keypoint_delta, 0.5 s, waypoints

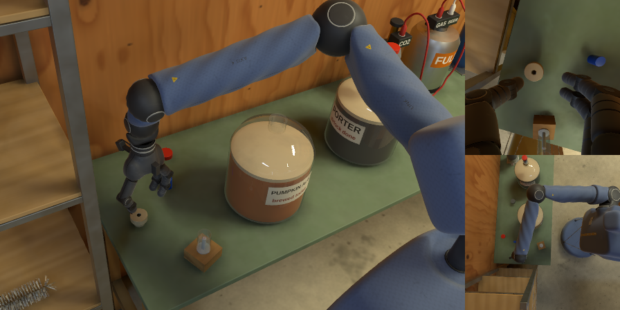R -135 1047 876, 0 100 0, 63 0 77, 66, tips 0 -45 177, 15 43 178, -15 43 178. Camera 1844, 6 71 71, 100 -9 0

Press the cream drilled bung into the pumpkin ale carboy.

R482502483497500497503500504t500500500i500500500m500500500
